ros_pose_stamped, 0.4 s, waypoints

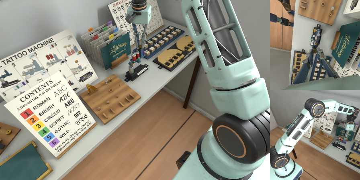R 586 -256 180, 0 -1 -100, 89 46 0, 16. Base. Camera 78 279 682, 48 -44 -76, -72 -69 -5
pose: {position: {x: 0.5858, y: -0.2555, z: 0.1804}, orientation: {x: 0.522, y: 0.853, z: -0.002, w: 0.002}}
gripper: {position: 0.0157}
base: {forward: 0.0000, left: 0.0000, turn_left: 0.000}

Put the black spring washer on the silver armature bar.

pose: {position: {x: 0.5860, y: -0.2554, z: 0.1806}, orientation: {x: 0.832, y: 0.554, z: -0.004, w: 0.004}}
gripper: {position: 0.0000}
base: {forward: -0.0001, left: 0.0000, turn_left: 0.000}
